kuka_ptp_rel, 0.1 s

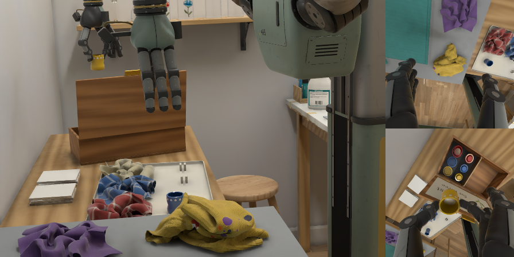R joints 143 45 -147 88 -77 34 -101, 544 -430 339, 1 0 -100, -77 -64 -1, 35, tips 0 -28 145, 23 78 145, 0 25 146, -23 78 145. L joints 148 48 -145 104 -76 32 -138, 495 381 331, -1 0 -100, 0 -100 0, 126, tips 0 76 145, 23 -74 147, 0 -74 147, -23 -74 147. Torso joints 716. Base. Camera 666 1471 511, -21 -95 -22, -97 22 -5

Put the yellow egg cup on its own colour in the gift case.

R: PTP_REL {A1 -1.98, A2 0.52, A3 0.12, A4 -1.60, A5 0.82, A6 -0.85, A7 -1.14}
R: GRIP(19.9)
L: PTP_REL {A1 -0.04, A2 0.03, A3 0.00, A4 0.04, A5 0.04, A6 -0.06, A7 0.04}
